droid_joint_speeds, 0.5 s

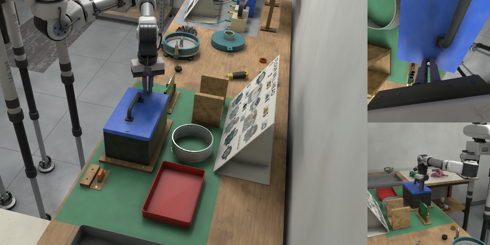R joints -70 97 85 128 82 89 -11, 615 31 156, 1 0 -100, -74 -68 0, 8. Torso joints 630. Base. Camera 1191 -964 967, -30 71 -64, 90 44 7

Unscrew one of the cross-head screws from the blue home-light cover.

[0.00, 0.12, 0.06, -0.01, -0.07, -0.12, -2.21, 1.00, 0.001, 0.000, 0.000, 0.000]
